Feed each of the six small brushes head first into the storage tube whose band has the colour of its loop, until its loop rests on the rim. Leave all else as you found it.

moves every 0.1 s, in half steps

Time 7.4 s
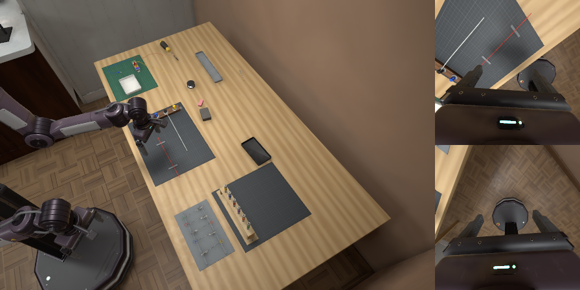C556 R385727309500600500468500405110e300696288 L418743412500600500468500405110e329697395

R497498498 L498498499
B502499501
R498498499 B507497505
B513495510
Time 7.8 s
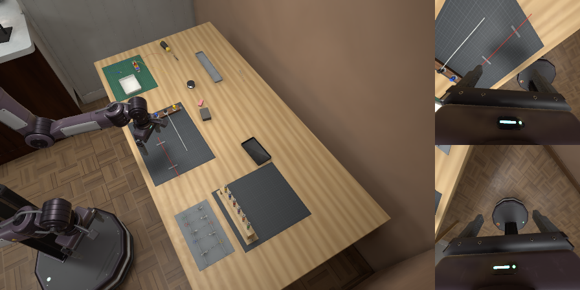C556 R386727309500600500468500405110e301696287 L418743412500600500468500405110e330697394

B520492516
B526489520
B532487524
B537485528
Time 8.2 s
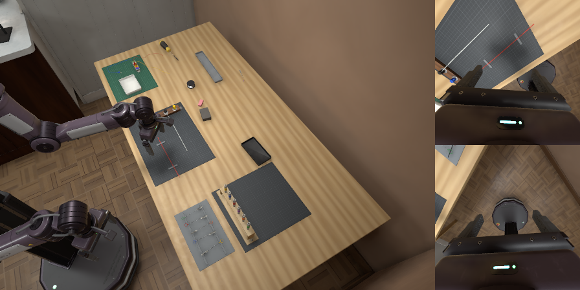C556 R397727307500600500474500403110e314695281 L423743412500600500474500403110e336697389

B541484532
L496498499 B545483535
B548481537
B550480539
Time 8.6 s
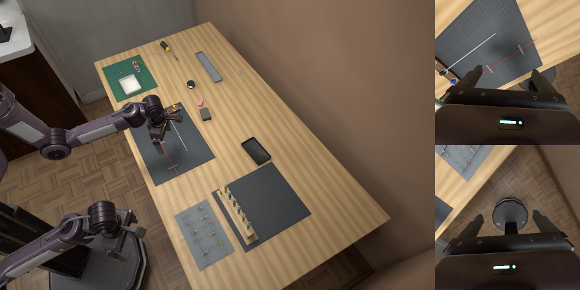C556 R420727307500600500486500401110e336696272 L432743414500600500486500401110e347697382

B552480540
B553480540
B553480540
B552480539
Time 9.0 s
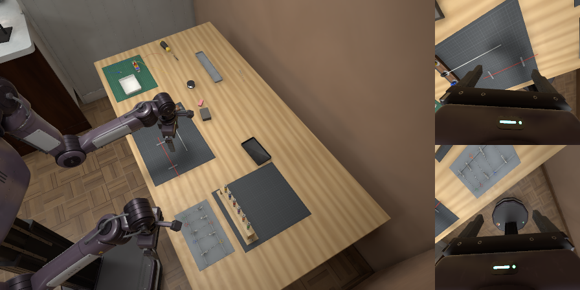C556 R440727308500600500497500400110e365696264 L441743416500600500497500400110e361697374

B549481538
B546482536
B543483533
B539485529
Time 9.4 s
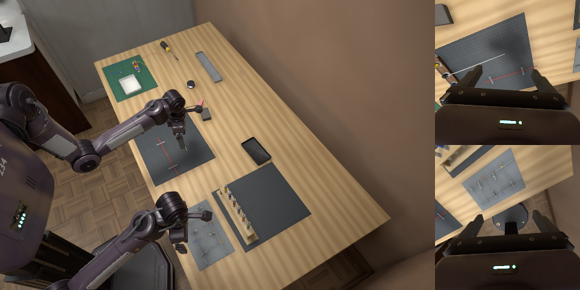C556 R461727312500600500508500400110e390696260 L450743420500600500508500400110e375697369

B534487526
B528489522
B522491518
R494498498 B516493513
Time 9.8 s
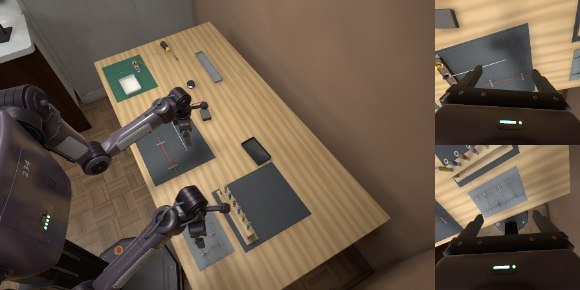C556 R474727317500600500515500401110e407696259 L455743423500600500515500401110e383697366

B510495508
hold
hold
hold
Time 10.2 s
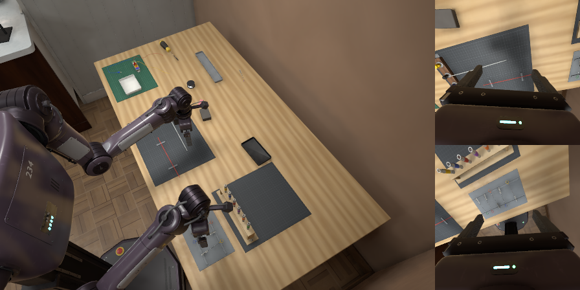C556 R475727317500600500516500401110e410696258 L455743423500600500516500401110e385697366

hold
hold
hold
R502500497500500497500
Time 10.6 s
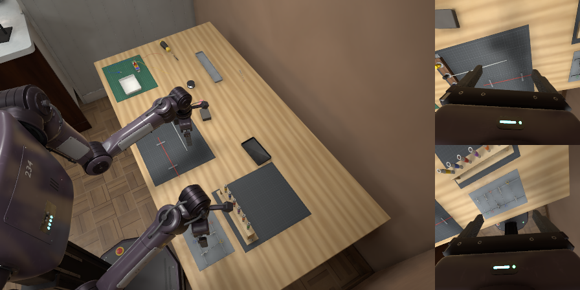C556 R475727317500600500516500401110e410696258 L456743423500600500516500401110e385697366

R516500495499498492500
R544498491497496480500
R573498490497494468500e533494477 L497498498
R592496492499490459500e539492469
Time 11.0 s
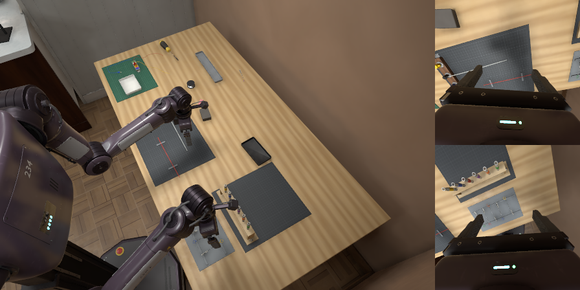C556 R488727316519598498519494402110e414695255 L455743423500600500516500401110e385697366

R602492494504484455500e547488458
R602486497508480456500e555480451
R594486498512478461500e557474448
R575488497515474471500e555472447
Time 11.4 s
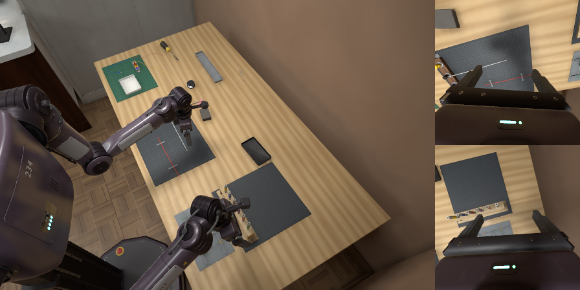C556 R509725316547588508532492406110e426691244 L455743423500600500516500401110e385697366

R553494493513474482500e551470449
R534498488512476491500e545466454
R519502482510480500500e536468459
R507502478509486504500e529474469
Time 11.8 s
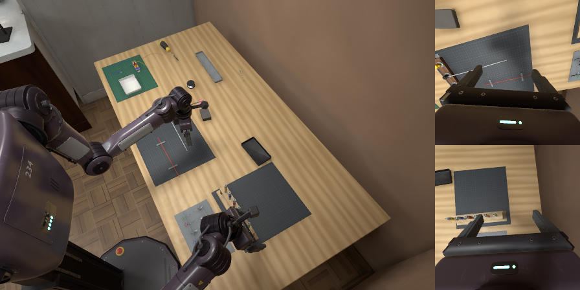C556 R517725313549584523547497412110e435684234 L455743423500600500516500401110e385697366

R502502481506492505500e520482480
R498500489502496504500e510490493
hold
hold
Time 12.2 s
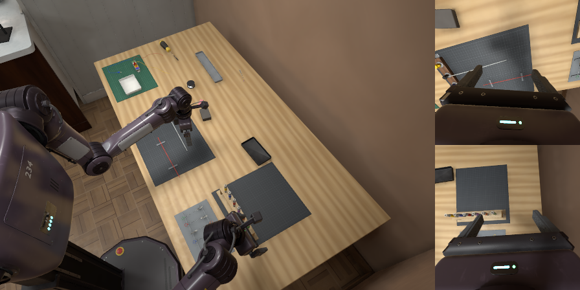C556 R517725311546585526549500413110e437682231 L455743423500600500516500401110e385697366

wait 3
R497498498
hold
R497498498
hold
hold
R497498498500500500460 L500498487500498497460
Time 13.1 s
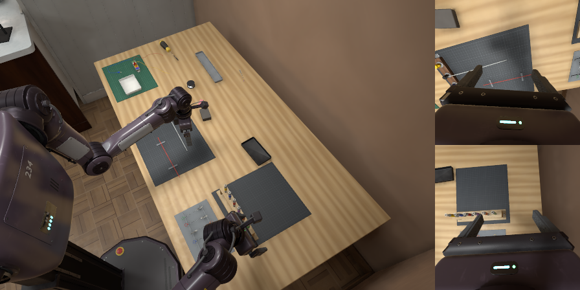C556 R516725311546585526549500413110e437682231 L455743423500600500516500401110e385697366

R497498498500500500460 L501498473501496496460
R497498498501500498460 L502498451503494492460
R500498497501500498460 L505498431503494490500
R498498496500500500460 L506498412501494488460
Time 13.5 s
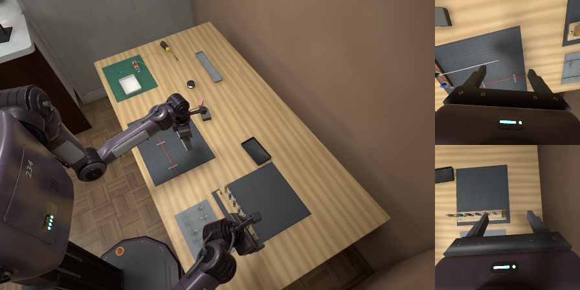C556 R516725311546585526549500413079e437682230 L456743413505600501520500402086e380698359

R497498498500500500460 L509498402501492488460
R498498499500500500460 L510500397500492490460
R498498499500500500470 L509500399500494490469
L508500400500494490500
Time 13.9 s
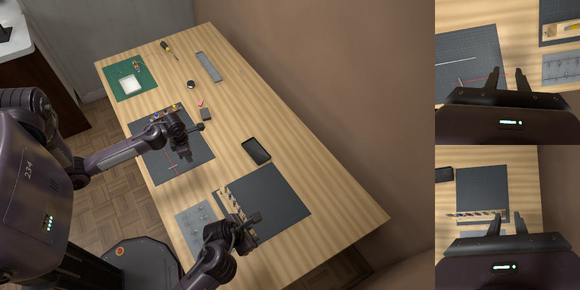C556 R516725311546585526549500413021e437682230 L459743391513599503526499403028e369698353

L508500400499492492500
L509500399498492496500
L510498400497494500500
L510498400498494503500
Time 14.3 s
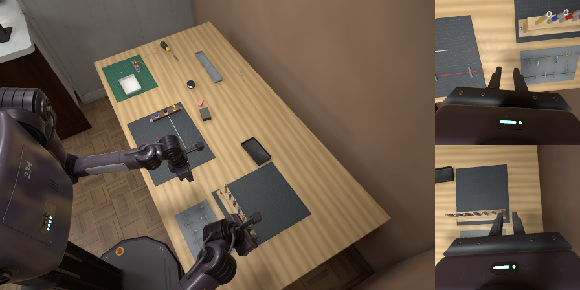C556 R516725311546585526549500413020e437682230 L461743369516599503531498405026e362698357

L510500400498492506500
L509506402497492508500
L508510403497492508500
L508524406497492508500
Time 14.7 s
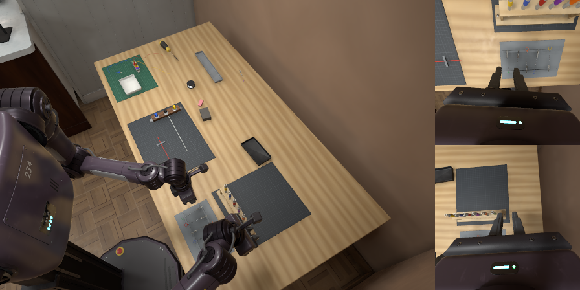C556 R517725311546585526549500413020e437682230 L463745347511599503537498407026e369698364

L507542415497494508500
L506556429497494508500
L504566445497492508500
L502562464497492508500
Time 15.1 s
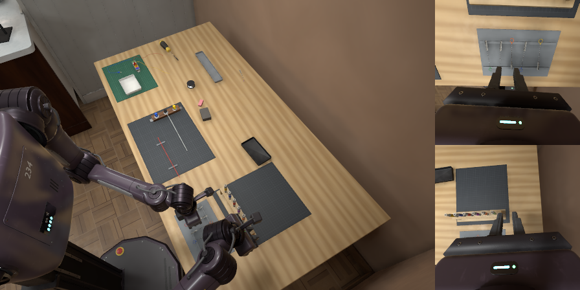C556 R516725311546585526549500413020e437682230 L465755332505600502542499409026e377699358

L500554480497494508500
L499538492499496504500
L497522498499498502500
hold
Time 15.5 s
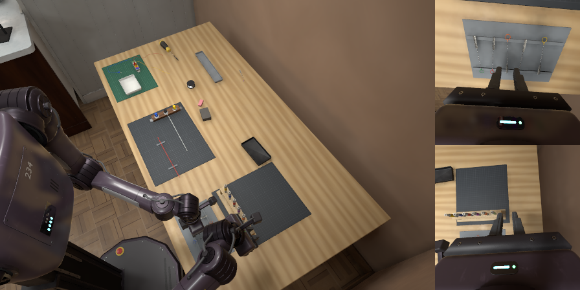C556 R517725310546585526549500413020e437682230 L465766328500600501545501411026e379698353

hold
L499500502500500500500
L499500502
hold
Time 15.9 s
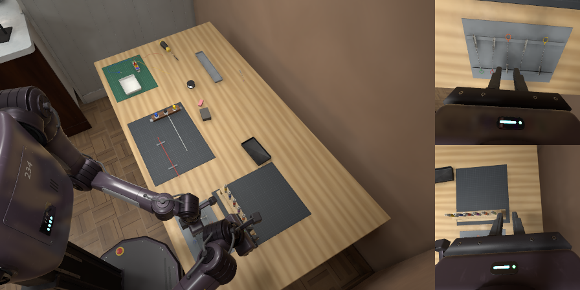C556 R516725310546585526549500413020e437682230 L465766328500600500546500411026e379698352

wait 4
R498498503 L496498502
hold
L496498502
L497498500
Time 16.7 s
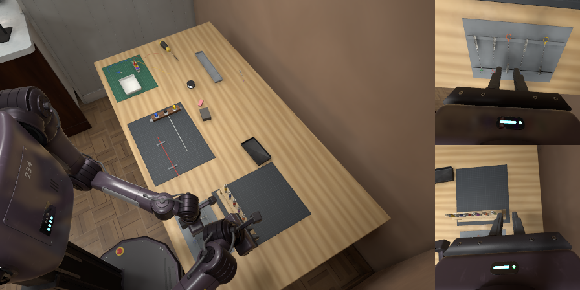C556 R516725311546585526549500413020e437682231 L465766328500600500546500411026e379698353

hold
hold
R497498500
Le502502511
hold
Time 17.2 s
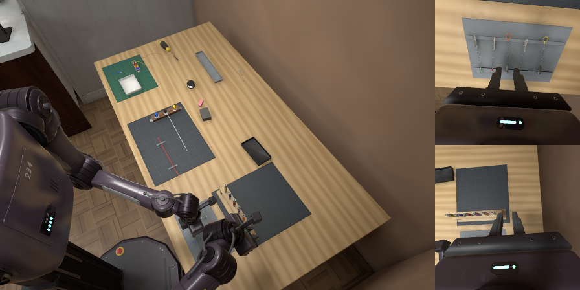C556 R516725311546585526549500413020e437682231 L465766328500600500546500411026e379699354

Le505500514
hold
Le512498511
Le518498513
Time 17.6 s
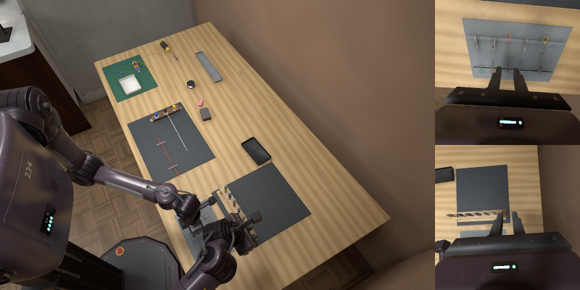C556 R516725311546585526549500413020e437682231 L465766328500600500546500411026e380699357

hold
Le521498508
Le529496512
Le530496513
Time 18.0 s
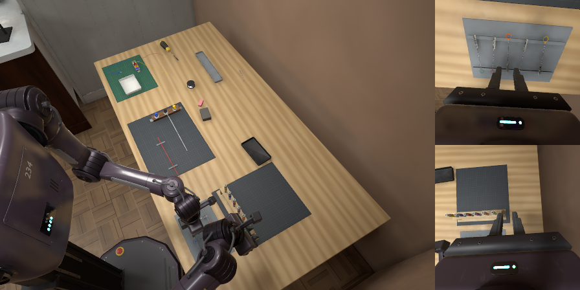C556 R516725311546585526549500413020e437682231 L465766328500600500546500411026e383698360

Le533496513
Le536494515
Le540490520
Le543486523
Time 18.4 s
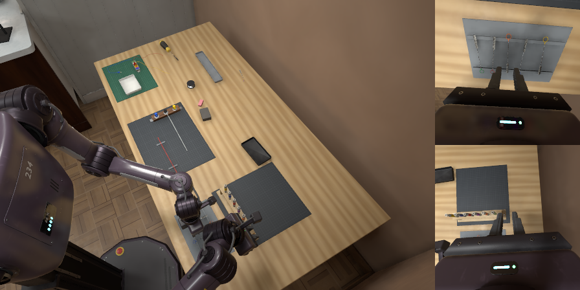C556 R516725311546585526549500413020e437682231 L465766328500600500546500411026e390697364

Le547484528
L498498499e549482532
Le551478536
Le551472539
